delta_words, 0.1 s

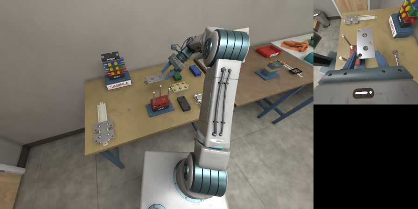R 51 496 598, -67 71 -23, -33 0 94, 57. Base. Camera 733, 0 80 59, 100 0 0

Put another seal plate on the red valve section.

R right 3 near 7 tipaway 0 close 10 B500500500
